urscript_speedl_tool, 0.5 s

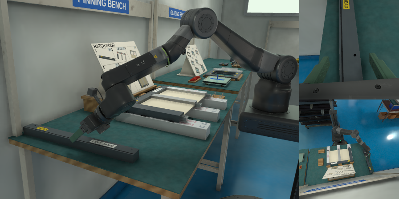R -231 371 817, -66 69 29, 40 0 92, 79. Base. Camera 1202, 1 28 96, 100 -4 0

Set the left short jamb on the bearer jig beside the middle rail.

speedl(in_tool([-0.002, 0.002, 0.071, 0.00, 0.01, 0.01]), a=5)
rq_move(73)
set_base([0.000, 0.000, 0.000])
